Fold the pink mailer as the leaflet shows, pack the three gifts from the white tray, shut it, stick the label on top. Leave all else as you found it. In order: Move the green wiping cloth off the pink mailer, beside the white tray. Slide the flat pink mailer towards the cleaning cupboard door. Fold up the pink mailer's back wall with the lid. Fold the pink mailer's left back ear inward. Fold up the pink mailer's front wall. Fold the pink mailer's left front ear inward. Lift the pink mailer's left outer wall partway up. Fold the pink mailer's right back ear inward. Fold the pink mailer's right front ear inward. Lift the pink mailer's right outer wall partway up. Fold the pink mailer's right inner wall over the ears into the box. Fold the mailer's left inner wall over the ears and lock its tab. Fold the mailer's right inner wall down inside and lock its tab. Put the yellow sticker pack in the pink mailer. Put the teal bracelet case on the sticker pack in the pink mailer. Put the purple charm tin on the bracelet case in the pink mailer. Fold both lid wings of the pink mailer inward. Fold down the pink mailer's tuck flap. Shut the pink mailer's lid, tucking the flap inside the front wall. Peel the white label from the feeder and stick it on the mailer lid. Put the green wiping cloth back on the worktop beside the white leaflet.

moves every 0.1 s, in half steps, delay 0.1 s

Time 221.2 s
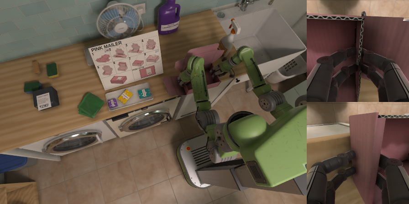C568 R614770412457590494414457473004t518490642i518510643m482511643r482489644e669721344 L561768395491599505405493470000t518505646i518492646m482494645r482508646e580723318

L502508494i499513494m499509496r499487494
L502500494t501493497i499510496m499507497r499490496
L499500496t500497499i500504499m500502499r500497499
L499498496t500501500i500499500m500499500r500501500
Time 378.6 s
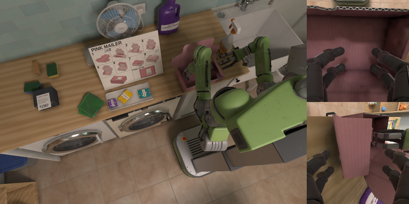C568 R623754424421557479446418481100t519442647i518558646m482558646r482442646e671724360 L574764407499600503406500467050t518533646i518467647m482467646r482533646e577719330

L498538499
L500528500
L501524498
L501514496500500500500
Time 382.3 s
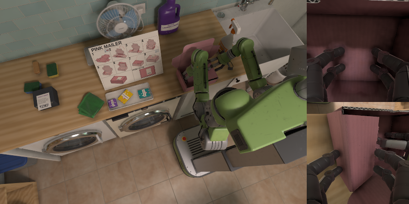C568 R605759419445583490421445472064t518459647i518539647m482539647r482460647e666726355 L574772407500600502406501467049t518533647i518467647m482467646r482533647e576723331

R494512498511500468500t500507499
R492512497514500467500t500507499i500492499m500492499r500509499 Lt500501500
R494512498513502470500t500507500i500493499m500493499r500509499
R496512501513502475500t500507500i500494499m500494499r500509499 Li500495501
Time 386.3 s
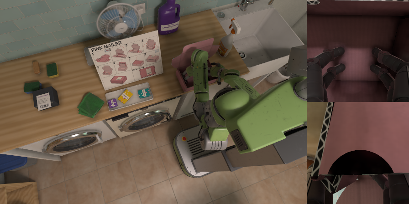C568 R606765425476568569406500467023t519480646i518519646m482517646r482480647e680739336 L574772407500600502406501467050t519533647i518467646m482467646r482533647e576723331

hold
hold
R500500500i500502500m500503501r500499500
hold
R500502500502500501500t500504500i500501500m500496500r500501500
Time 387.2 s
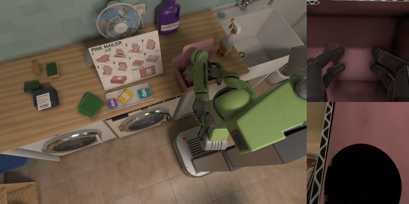C568 R606766425475565572406500467023t519482646i518521646m482516646r482480647e682739335 L574772407500600502406501467050t518533646i518467646m482467646r482533647e576723330

R505504504i500499500m500495500 Li500492502r500502500
R505504504t500502499i500496498m500498499r500503499
R506502502t500509497i500487495m500489495r500512496 Li500493502
Rt500515495i500480492m500481491r500520492 Lr500499500
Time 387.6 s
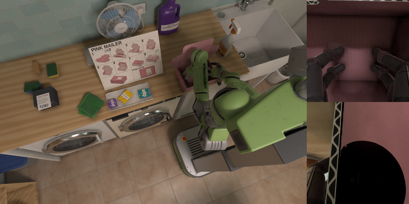C568 R607766426474564572406500467025t519480646i518521647m482514647r482480646e683740334 L574772407500600502406501467050t518532647i518466647m482467646r482534647e576723331

Rt500514495i500479492m500477489r500520492 Lt500501500
Rm500480490 Lt500502500
R502498501i500487495
Ri500488495 Li500494502
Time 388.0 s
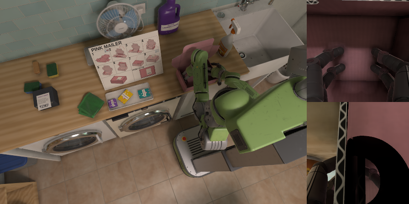C568 R607767426475564572406500467005t519489644i518511643m482510645r482490643e683740334 L574772407500600502405501467050t518532647i518466647m482467646r482534647e576723331

hold
Lr500498500
Lt501502501
hold
R502500501t500506497i500490495m500483491r500511495
R502504501502500501500t500505498i500491496m500484492r500510496 Lt501503500i500495501
R502508501t500504498i500492496r500509496
R503512499502500501500i500493497m500485493r500509497 Lt500502500r500501500
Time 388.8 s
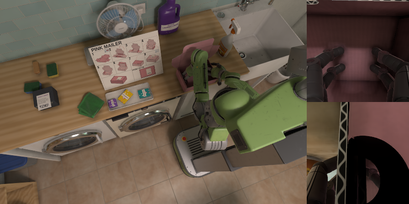C568 R607767426474564573406500467005t519489643i518511644m482510645r482490643e683740333 L574772407500600502405501467051t519533647i518466647m482467646r482533647e576723331

R505516498502500501500t500503499r500508497
R507520498502500501500i500494498m500486493
R507522498502500501500
Ri500493497m500487494r500507497
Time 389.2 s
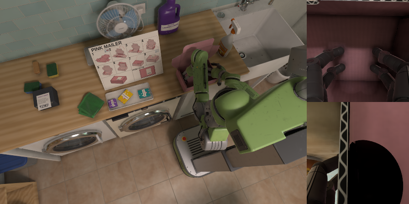C568 R607767426473562574406499467005t518489643i518510643m482510645r482490643e684740333 L574772407500600502406501467051t519534647i518467647m482467646r482533647e576723331

Lt499501500
Ri500494498
hold
L503504499
L504486499t500500501
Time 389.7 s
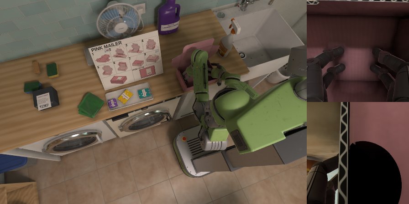C568 R607767426473562574406499466005t518489644i518510643m482510645r482490643e684740333 L574772407500600502406501467052t518534646i518466647m482467646r482533647e576723330

L509462505t500505500i500490501m500494500r500506500
L513438511500500506500t500510500i500490499m500489500r500511500
L519426517499500510500t500515500i500488499m500484501r500516500
L526416524498500512500i500492499m500488500
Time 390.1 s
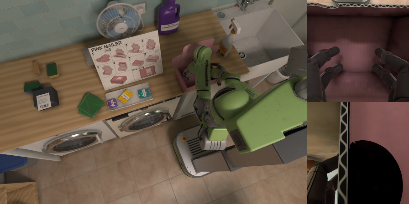C568 R607767426473562574406499467005t518489644i518510643m482510645r482490643e684740333 L576762408497600502406498467069t518541647i518456647m482460646r482540647e577719332

L534418529498500512500
L553434536497500514500
L565456538497500516500
L566478534497500514500
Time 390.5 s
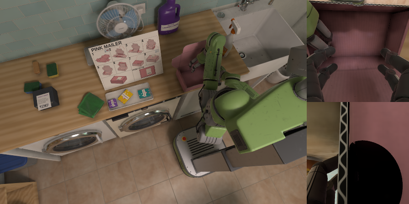C568 R607767426473562574406499467005t518489644i518510643m482510645r482490643e684740333 L585747415487599500406488467084t518550647i518450647m482450646r482550647e581709341

L556498528499500510500
L536514517500502506500
L520524509
L513528505
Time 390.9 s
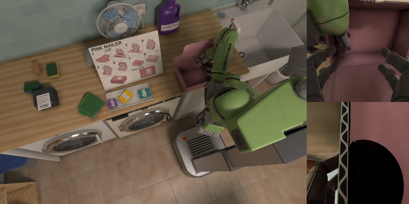C568 R608767426473562574406499466005t518489644i518510643m482510645r482490643e684740333 L595747420480598498407480468084t518550647i518450647m482450646r482550647e587704349

L509522503
L506510502
hold
hold
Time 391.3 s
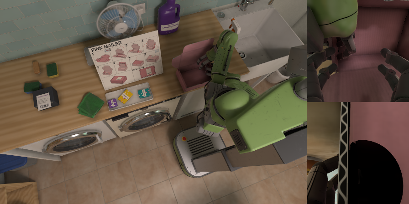C568 R608767426473562574406499467005t518489644i518510643m482510645r482490643e684740333 L596751421480598499407481468084t518550647i518450647m482450646r482550647e588707350

hold
hold
hold
L498502499
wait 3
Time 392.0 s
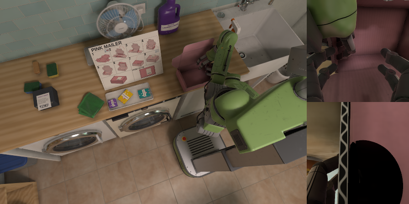C568 R608767426473562574406499467005t518489644i518510643m482510645r482490643e684740333 L596751421481598499407481468084t518550647i518450647m482450646r482550647e588707350

Rt500503499i500495498m500488495r500506498 L501504503
Rt500502499i500496498m500489495r500505498 L503506503498498499500
Rt500501500i500497499m500490496r500504499 L504506501
Rm500491496 L500508500
Rt500501500i500498499r500504499 L499512497
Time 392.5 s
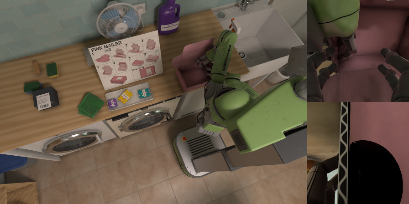C568 R608767426473562574406499467006t518489644i518510643m482510645r482489643e684740333 L597752421481598498407481467084t518550647i518450647m482450646r482550647e588707351

L497516497
Rm500491496r500503499 L497516497
Rt500501500 Li500500501
Ri500498500
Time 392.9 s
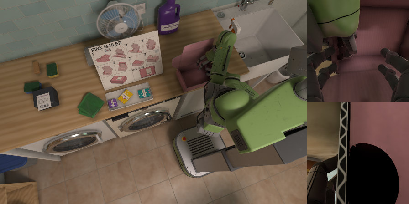C568 R608768426473562574406499467007t518488644i518511643m482510645r482489644e684740333 L597752421483598499407483467084t518550647i518450646m482450646r482550647e588708350

Rm500492497
hold
Ri500498499 L497518497
L496526494i500501502
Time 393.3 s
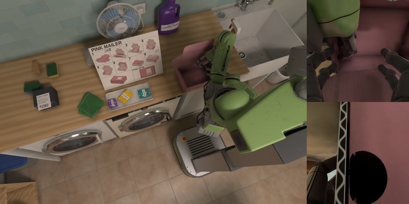C568 R608768426474563573406499467007t518488644i518511644m482510645r482489644e684740333 L596753421483599499407484467084t518550647i518450646m482450646r482550647e588708350

L494530494
L494534494
L494536492
Li500500503
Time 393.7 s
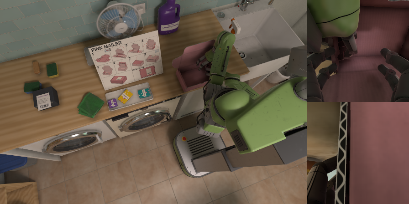C568 R608768426474562574406499467007t518488644i518511644m482510645r482489644e684740333 L597753421485599500407486467084t518550647i518450645m482450646r482550647e587709350

hold
Li500500504
hold
L496530494
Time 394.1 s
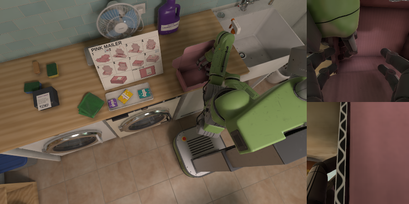C568 R608768426474563573406499467007t518488644i518511644m482510645r482489644e684740333 L596753421486599500407487467084t518550647i518450645m482450646r482550647e587709349

L498522495i500500504
Rm500494497r500502499 L499514497
R505512498t500501500i500499500m500498499r500501500 L501506498
R505510498t500499500i500501500m500501500r500499500 L502498501
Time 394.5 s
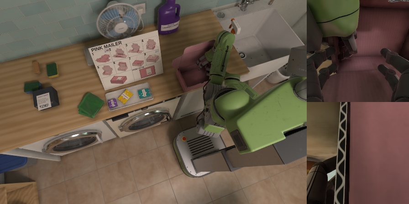C568 R608768426474563573406499467007t518488644i518511643m482510645r482489644e684740333 L596753421485599499407486467084t518550647i518450647m482450646r482550647e587708350

R503506499t500498500i500502500m500501500r500499500 L502494501i500499501
R501502498503500499500t500497500i500502500m500502500r500498500 L500492500
R499496496501500498500t500497500i500503500m500502500r500497500 L501492498i500500499
R497492497500498500500t500495501i500505501m500507501r500494501 Li500500498
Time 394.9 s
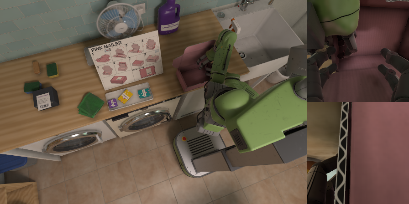C568 R608768426475563573406500467011t518486645i518513644m482512646r482487644e684740333 L597751422482598498407482467084t518550647i518450649m482450646r482550647e588707351

R495490496499498502500t500494501i500506502m500509501r500494502 Li500500498
R497490497500500500500t500495501i500506502r500494502
R497492497498500499500t500496501
R497494497498500499500i500503501m500502500r500497501
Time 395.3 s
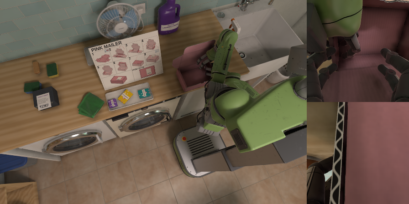C568 R607766425474564572406500467023t518480646i518519645m482520647r482481646e683739333 L597751422481598498407481467084t518550647i518450647m482450646r482550647e588706350

Ri500502501
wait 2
Ri500501500r500499500
hold
L499500496
hold
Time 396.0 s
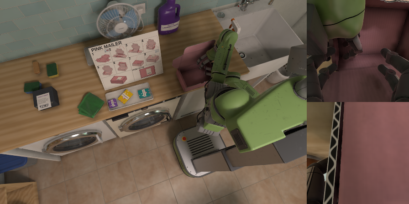C568 R607766425475565572406500467028t518478646i518522647m482522647r482478646e683739334 L597751422481598498407481467084t518550647i518450647m482450646r482550647e588706350

hold
L499498497
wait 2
R501490498e500496500 L499492497e500496500
R501476498e497484501 L499476497e500482500
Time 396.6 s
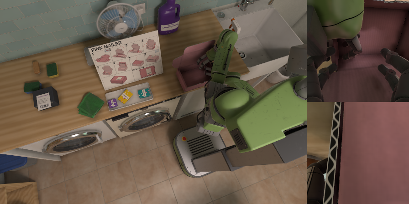C568 R607766425475565572406500467029t518478646i518523647m482522647r482477646e683739334 L597751421481598498407481467084t518550647i518450647m482450646r482550647e588706350

R499462497e497472503 L501460498e500468500
R499458497e497466503 L501458498e500462500
R499460497e497466501 L499462497e500464500
R501462498e497466501 L499464497e500466500
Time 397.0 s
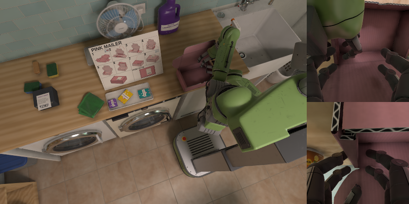C568 R607759425475565572406500467029t518478646i518523647m482522647r482477646e682734334 L597744421481598498407481467084t518550647i518450647m482450646r482550647e588700350

R500466500e500466500 L499466497e500468500
R499466497e500466500 L501466498e500466500
R499464497e500466500 L501464498e500466500
R499466497e500466500 L499464497e500466500
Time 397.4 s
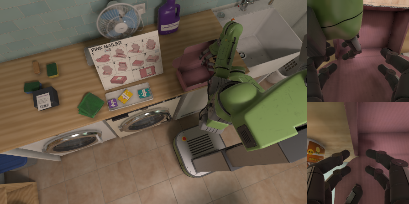C568 R607751425475565572406500467029t518478646i518523647m482522647r482477646e682727334 L597736421481598498407481467084t518550647i518450647m482450646r482550647e588693350

R501468498e500466500 L499468496e500468500
R499466497e500466500 L499466496e500468500
R499472497e500468500 L499472497e500472500
R499486497e503474499 L499486497e499482497
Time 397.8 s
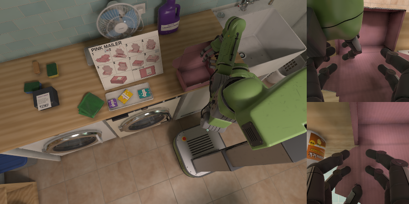C568 R607744425475565572406500467029t518478646i518523647m482522647r482477646e682719334 L597728421481598498407481467084t518550647i518450647m482450646r482550647e588685350

R501496498e501488498
hold
L501498498
hold
